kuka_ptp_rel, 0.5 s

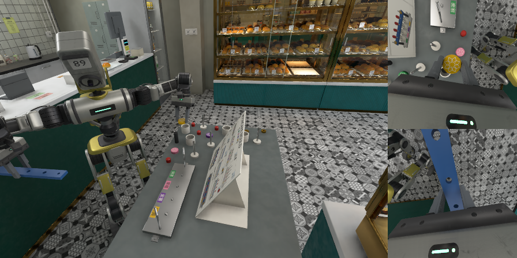R joints 120 87 -93 128 -72 110 -7, 287 -344 1045, 0 0 -100, 78 -62 0, 35. L joints 92 103 -66 131 -66 90 -20, 288 341 1046, 22 -27 -94, -78 -62 0, 43. Torso joints 382. Base. Camera 1103 -23 1529, -75 40 -52, 50 87 -6

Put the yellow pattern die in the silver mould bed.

R: GRIP(21.3)
L: GRIP(28.8)
SET_base({forward 93.3, left 13.8, turn_left 16.22})
